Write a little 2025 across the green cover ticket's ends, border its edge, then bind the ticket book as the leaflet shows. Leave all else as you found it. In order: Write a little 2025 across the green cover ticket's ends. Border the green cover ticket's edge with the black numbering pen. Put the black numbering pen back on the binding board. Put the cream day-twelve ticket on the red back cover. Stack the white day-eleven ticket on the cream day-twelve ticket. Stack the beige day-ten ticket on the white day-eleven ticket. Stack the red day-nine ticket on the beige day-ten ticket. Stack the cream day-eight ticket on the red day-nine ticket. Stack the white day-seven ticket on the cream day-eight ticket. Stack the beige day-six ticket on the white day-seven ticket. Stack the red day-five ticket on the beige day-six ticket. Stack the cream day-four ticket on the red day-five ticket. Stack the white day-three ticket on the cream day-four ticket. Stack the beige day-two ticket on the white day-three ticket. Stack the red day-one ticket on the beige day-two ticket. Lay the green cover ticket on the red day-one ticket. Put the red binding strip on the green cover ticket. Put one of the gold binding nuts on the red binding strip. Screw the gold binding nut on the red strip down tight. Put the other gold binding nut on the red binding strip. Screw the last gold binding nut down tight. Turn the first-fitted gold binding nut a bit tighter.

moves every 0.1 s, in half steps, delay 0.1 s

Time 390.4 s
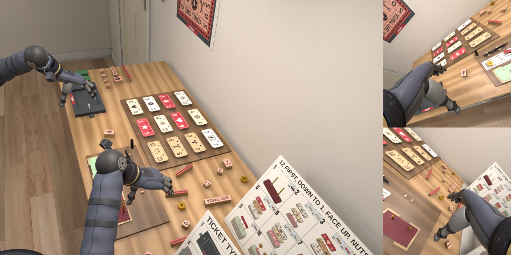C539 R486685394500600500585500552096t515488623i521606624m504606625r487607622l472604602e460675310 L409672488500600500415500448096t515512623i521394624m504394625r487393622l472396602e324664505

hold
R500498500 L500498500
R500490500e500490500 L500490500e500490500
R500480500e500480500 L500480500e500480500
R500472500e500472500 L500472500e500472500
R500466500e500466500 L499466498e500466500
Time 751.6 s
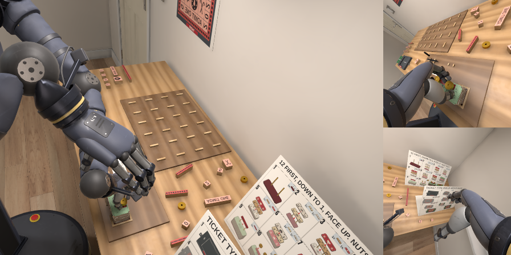C539 R478603342500600500598500482096t515488623i521606624m504606625r487607622l472604602e403593297 L466701398500600500475500403024t515473624i524434625m506434625r490460566l478461559e433627444

Lt500497499i500502499m500502499
Lt501488497i499506498m500505498r500500498l501500498
L500500500500506500500t501487496m500505497r500500497
L500498500500528500500t501491498i499504499m500503499l501499497
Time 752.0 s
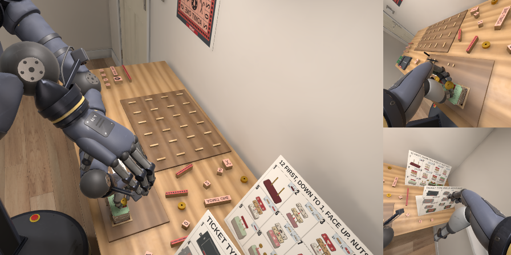C539 R478603342500600500598500482096t515488623i521606624m504606625r487607622l472604602e403593297 L466701398500600500474500403018t515469624i524436625m506438624r490460565l479461558e433627444

L501498502500554500500t501490497i499506499m500504499r500500497
L501498502500576500500t500489497i499507498r500500497l501500498e529492558
L501498502500592500500i499508498m500505498l500500498
L501500502500598500500r500500497l500500498e538472571
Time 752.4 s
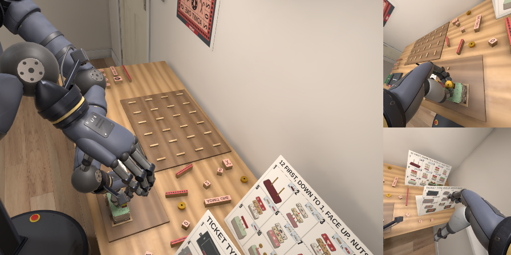C539 R478603342500600500598500482096t515488623i521606624m504606625r487607622l472604602e403593297 L466701398500600500434500425017t516469624i524436625m506438624r490460561l479460555e438626456

L501500502500598500500
L500498500500598500500t500487496m500505498r500499497l500499498e536458570
L500498500500600500500
L502498499498600501500e528450566
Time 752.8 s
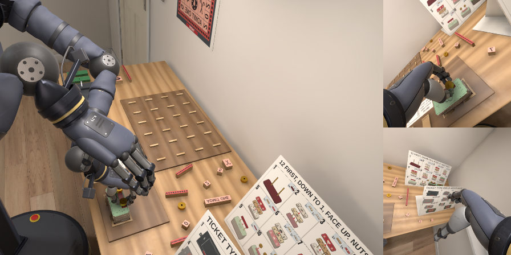C539 R478603342500600500598500482096t515488623i521606624m504606625r487607622l472604602e403593297 L466701398500600501400500490017t516469624i524436625m506438624r490459558l479460553e446617471

L502498499498598501500t500489497r500499498l500499498
L502498499498598501500e524442544
L500498500498600501500
L500498500498600501500t500490498i499506499m499504499r499498499e525430499
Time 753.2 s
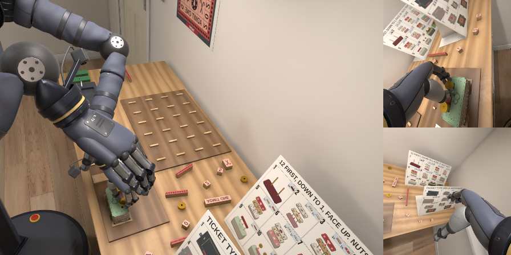C539 R478603342500600500598500482096t515488623i521606624m504606625r487607622l472604602e403593297 L466701398500600500421500561017t516469624i524436625m506438624r490458556l478458551e451605481

L501500497498600501500
L501500497501598502500m500504499
L501498497500598500500t500491498
L502498495498598501500t500494498i499504499m501503499e501472425
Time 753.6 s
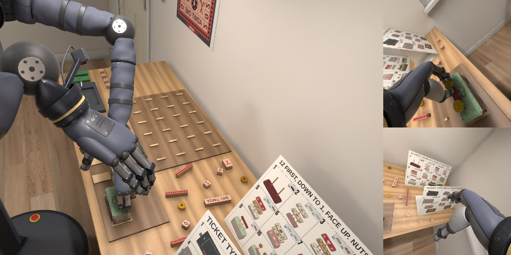C539 R478603342500600500598500482096t515488623i521606624m504606625r487607622l472604602e403593297 L466701398501600500484500599016t515469624i524437626m506438625r490457556l478458551e455589469

L501498496499600503500t499496498i499503499m500502499r500500501e493510445
L497498499501600502500t499496499i500502499m500501500r500501502l501500501e488540462
L497498499500594500500t499497499i500501499m500499500r500501503l501501502e484556467
L500500500502580499500t499495499i500502499m500501500l501501502e478556469
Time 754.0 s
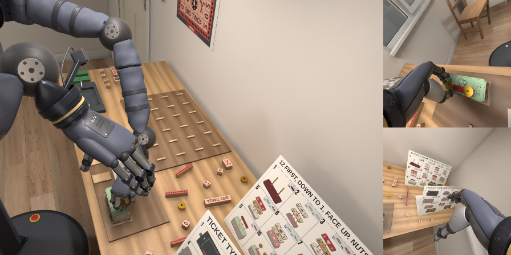C539 R478603342500600500598500482096t515488623i521606624m504606625r487607622l472604602e403593297 L466701398500600499556501583018t515470624i524437625m506438625r490457557l478458551e453596459

L498500501503560501500t500494498i499503499m500502499r500500501e479552471
L498498501501532502500t500492498i499504499m500504498r500500499
Lt500494499i499503500m500503499l500499499
L500500500500500500500
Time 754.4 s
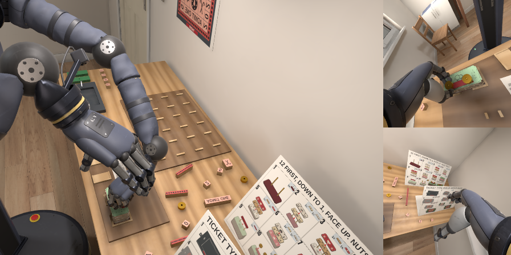C539 R478603342500600500598500482096t515488623i521606624m504606625r487607622l472604602e403593297 L466701398500600500582500557017t515470624i524437625m506438625r490458558l479459553e450603455

Li499504499r500499499
Lt500496499i500503499m500502499
L498500501500496500500t500499500i500501500m500501500r500501500
L500500500500486500500t500501500i500499500m500499500r500501501
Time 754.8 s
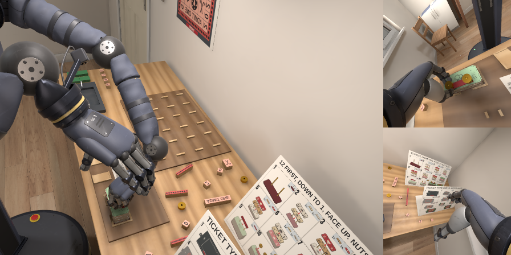C539 R478603342500600500598500482096t515488623i521606624m504606625r487607622l472604602e403593297 L466701398500600500582500558018t515470624i524437625m506438625r490457557l478458552e450603456

L500500500500464500500t500502500i500497500m500497500
L500500500500440500500t500503500i500496500m500496500
L501498502500416500500t500504500i500495500m500495500l500501501
L499498503500400500500t500504500m500495500r500500502l501502503
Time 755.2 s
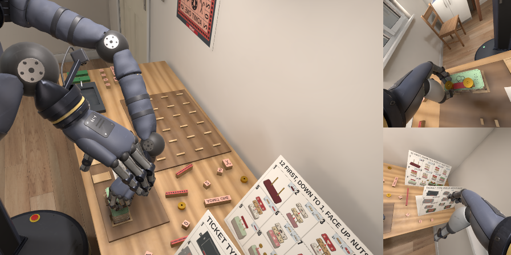C539 R478603342500600500598500482096t515488623i521606624m504606625r487607622l472604602e403593297 L466701398500600500558500582024t515473624i524433626m506435625r490458558l478458552e453598466

L498498501499392498500l500501502
L499498498497390499500r500503504l501502503
L501498497498390501500r500503504l500501505
L502500499500392500500r500502504e500494489
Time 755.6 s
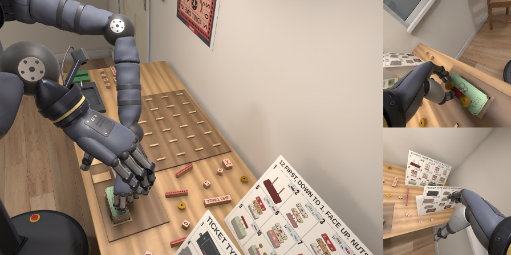C539 R478603342500600500598500482096t515488623i521606624m504606625r487607622l472604602e403593297 L466700398499600499480500598030t515476624i524430626m506430625r490460561l479461555e455589469

L501500502501392497500e493542517
L498502505502390499500e482586534
L498502505502390499500r500499501e473602518
L499502503502392499500r500499501l501500501e459614498
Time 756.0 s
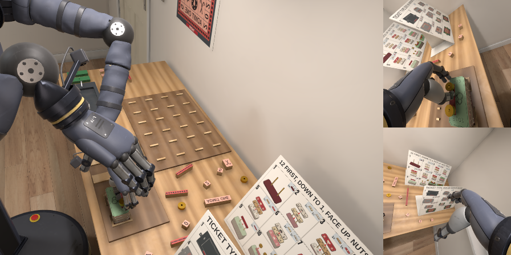C539 R478603342500600500598500482096t515488623i521606624m504606625r487607622l472604602e403593297 L466700398500600499414500552031t515476624i524430626m506430625r490461564l478461559e452603473

L497502499500392500500r500499501
L498504501500390500500
L499502498502390499500r500500501
L499502496503390501500e458546419
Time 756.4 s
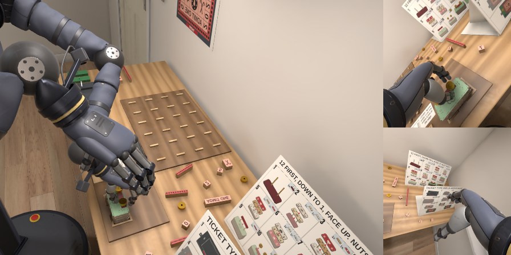C539 R478603342500600500598500482096t515488623i521606624m504606625r487607622l472604602e403593297 L466700399500600499404500472031t515476624i524430626m506430625r490460565l479461560e443621464

L499502496500390500500
L499500498500396500500
L497502499501412502500
L497502499502434499500
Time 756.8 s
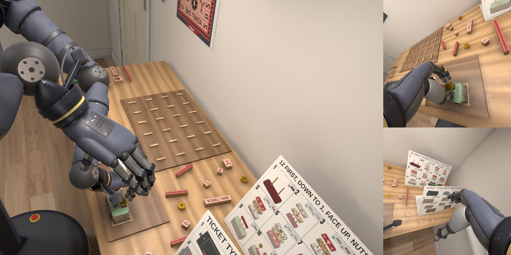C539 R478603342500600500598500482096t515488623i521606624m504606625r487607622l472604602e403593297 L466700398500600499453499412031t515476624i524430626m506430625r490460566l479461560e435627448

L498500501502464499500
hold
hold
L500500500
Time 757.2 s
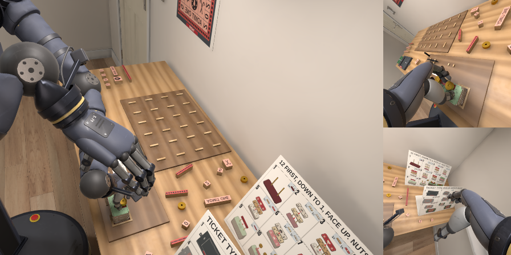C539 R478603342500600500598500482096t515488623i521606624m504606625r487607622l472604602e403593297 L466701398500600500474500403031t515476624i524430626m506430625r490460566l479461560e433627444

Lt500495500i500506500m500504500
hold
Lt500495500i500506500m500504500
Lt500499500i500501500
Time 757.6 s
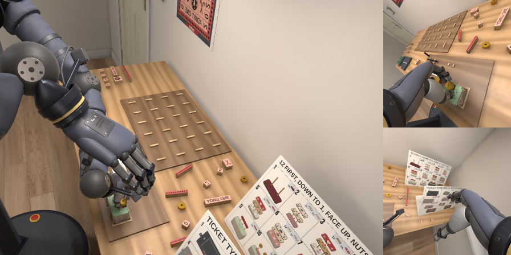C539 R478603342500600500598500482096t515488623i521606624m504606625r487607622l472604602e403593297 L466701398500600500474500403023t515472624i524435626m506434625r490460566l479461560e433627444

Lt501493498i499504499m500502499r500500499l500500499
Lt501486496i499507498m500505498r500500497l500500497
L500500500500506500500t501489497i499505498m500504499l501500497
L500500500500526500500i499506498r500500497
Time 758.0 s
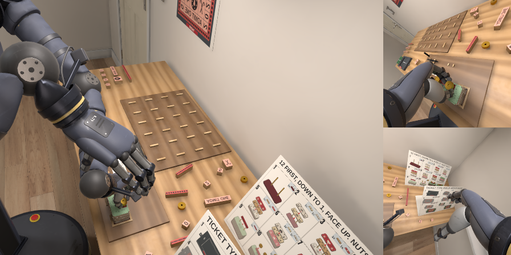C539 R478603342500600500598500482096t515488623i521606624m504606625r487607622l472604602e403593297 L466701398500600500473500404018t515469624i524437625m506437624r490460564l479461558e433627444

L501500502500552500500t500490497i499507498m500503499r500500497l501499497
L501500502500576500500
L501500502500592500500r500500497e536482570
L501500502500598500500r500500497l500500498
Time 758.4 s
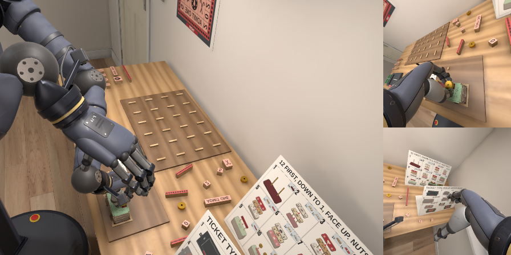C539 R478603342500600500598500482096t515488623i521606624m504606625r487607622l472604602e403593297 L466701398500600500434500425017t515469624i524437625m506437624r490460561l479460555e438626456

L501500502498600501500t501489497m500504499l500500498e540464575
L501500502498600501500
L503500501500598500500t501487497i499508498m500505499r500499498l500499498e531454570
L502500499500598500500i499507498
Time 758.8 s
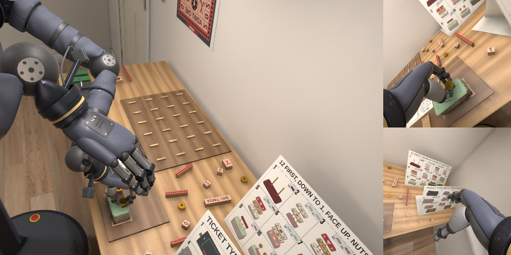C539 R478603342500600500598500482096t515488623i521606624m504606625r487607622l472604602e403593297 L466701398500600500400500491017t516469624i524438625m506437624r490460558l479460553e446617471

L502500499498598501500t500488497m500504499e525446559
L502500499498600501500t500489497i499506498m500503499r499499499l500499499
L502500499500600500500t500492498i499504499m500502499e523438528
L501500497501598502500t500494498m500501499r499498499
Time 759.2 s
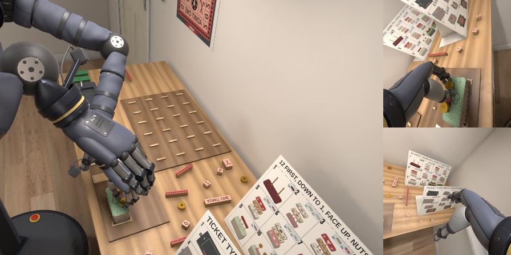C539 R478603342500600500598500482096t515488623i521606624m504606625r487607622l472604602e403593297 L466701398501600500421500561017t515469624i524438625m506437625r490459557l478459551e451605481

L501502497499598503500t500495499i499503499
L501502497498600501500i499504499r500499500
L503498497498598501500t501494498i499504499m500503499
L504496494498596501500t501492498i499505499m500504499r500499500e502466423
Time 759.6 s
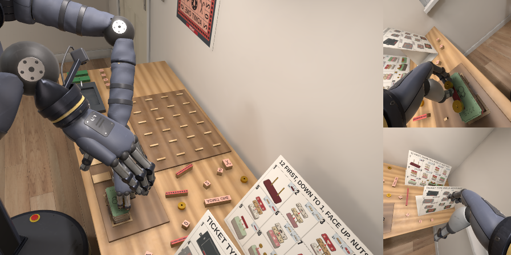C539 R478603342500600500598500482096t515488623i521606624m504606625r487607622l472604602e403593297 L466701398501600500484500599018t515470624i524438625m506436624r490458556l478458551e455590469

L502496495500596500500e494510449
L500500500503596501500t499490498e489540464
L501500497501594502500e482558466
L501500497500582500500t499491498m500502499e480562467
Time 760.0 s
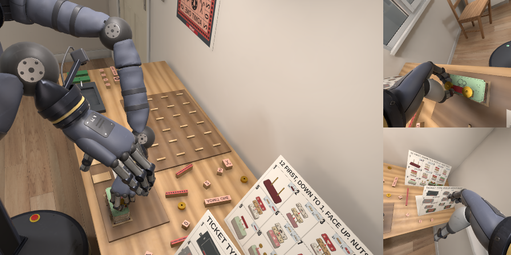C539 R478603342500600500598500482096t515488623i521606624m504606625r487607622l472604602e403593297 L466701398500600500554500584017t516470624i523439625m506437624r490457556l478458551e453596460

L501500497502562499500t499493498i500503499e480552467
L501500497502534499500t499495498i500502499m501501499r500500501l500500501
Lt499496499m501501500r500501502
Lt499496499l501501502
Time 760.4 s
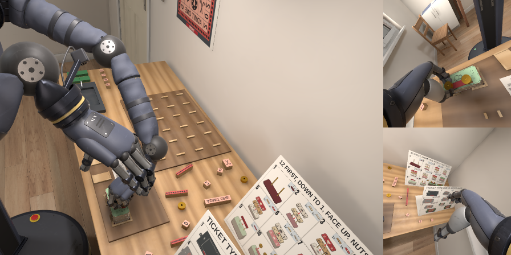C539 R478603342500600500598500482096t515488623i521606624m504606625r487607622l472604602e403593297 L466701398500600500582500557018t516470624i524438625m506436624r490457557l478458551e450603455

Lt499493498i499504499m500503499r500501502
Lt499494498i499503499r500500501
L499500498500496500500t500498500i500501500m500501500r500500499l500499499
L499500498500488500500t500501500i500499500m500499500e502502518
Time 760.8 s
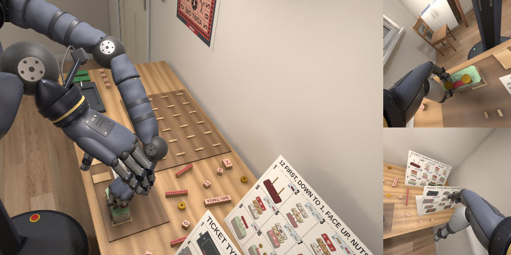C539 R478603342500600500598500482096t515488623i521606624m504606625r487607622l472604602e403593297 L466701398500600500582500558018t515470624i524438625m507437624r490458559l479459553e450603456

L501498497500468500500t500502500i500497500m500497500
L500500500500444500500t500503500i500496500m500496500
L501500502500418500500t500504500i500495500m500495500
L501500502500400500500m500498500
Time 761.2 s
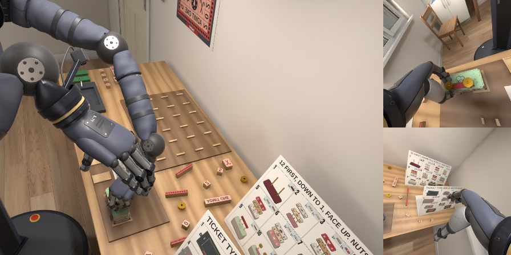C539 R478603342500600500598500482096t515488623i521606624m504606625r487607622l472604602e403593297 L466701398500600501560499580024t516473624i524435625m507433624r490458557l478458552e453599466

L500498500497392499500i500496500m500498500r500500502l500500502
L498498501497390499500m500499501r500503504l501502505
L498498501498390501500r500501506l500501504e507454478
L502500499500390500500t499501500e501484480
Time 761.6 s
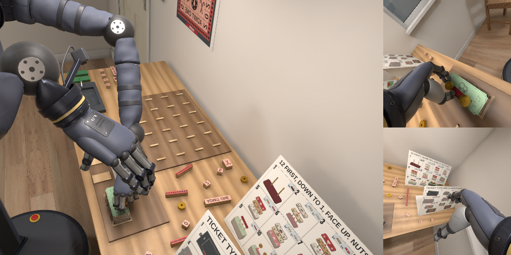C539 R478603342500600500598500482096t515488623i521606624m504606625r487607622l472604602e403593297 L466701398499600499483501599030t516476624i524430625m507431625r490460560l479460555e455589469

L501502504502390499500r500499503l500500502e495532504
L498502505502392499500r500500502e485578529
L498502505502392499500r500500502e472606529
L499502504503390501500l500500501e460616508
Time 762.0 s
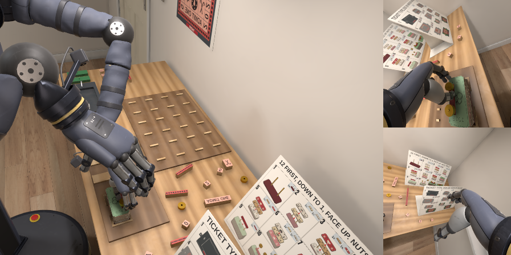C539 R478603342500600500598500482096t515488623i521606624m504606625r487607622l472604602e403593297 L466700398500600499416501554031t515476624i524430625m507430625r490459564l478460558e452603473

L499502503503390501500r500500501
L498504501502390499500
L499502498502390499500l500501501e461556427
L497502499502390499500
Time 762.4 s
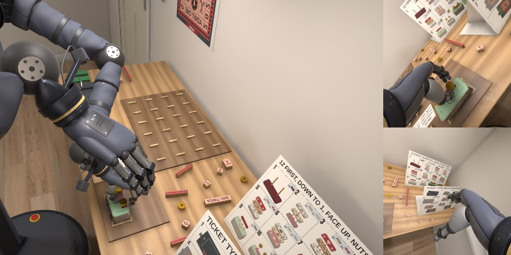C539 R478603342500600500598500482096t515488623i521606624m504606625r487607622l472604602e403593297 L466701398500600499403500475031t515476624i524430625m507430625r490459566l478460558e444620464

L497500499502390499500
L497502499500394500500l501500501
L497502499500410500500
L496502499503430501500
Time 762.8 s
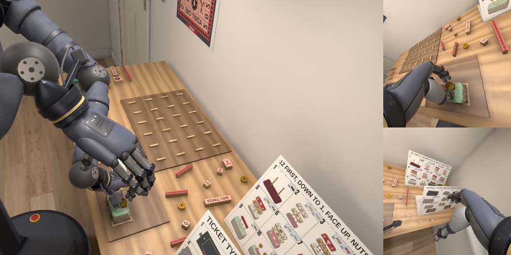C539 R478603342500600500598500482096t515488623i521606624m504606625r487607622l472604602e403593297 L466701398500600499451499413031t515477624i524430625m507430625r490460566l478461559e435627448

L498500501501460502500
L500500500500488500500
L501500502
hold
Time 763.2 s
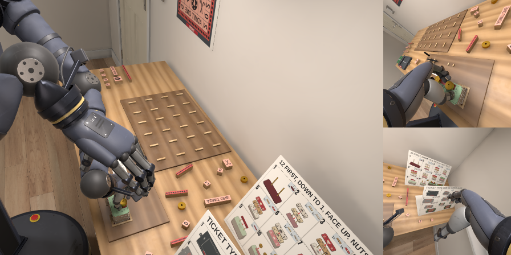C539 R478603342500600500598500482096t515488623i521606624m504606625r487607622l472604602e403593297 L466701398500600500474500403031t515477624i524430625m507430625r490459566l479461560e433627444

Lt500496500i500504500m500505500
Lt500495500i500505500
Lt500495500m500506500
Lt500495500i500504500
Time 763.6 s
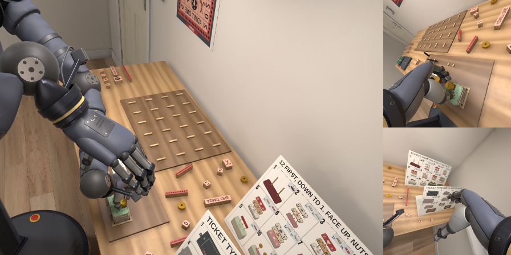C539 R478603342500600500598500482096t515488623i521606624m504606625r487607622l472604602e403593297 L466701398500600500474500403024t515473624i524434625m507435625r490459566l479461560e433627444

Lt501493498i500503499m500503498l500500499
Lt502486496i499506498m499506497r500500497l500500497
L501500502500504500500t501486495
L501500502500524500500t501493498i499503499m500502499r500500497l501500497
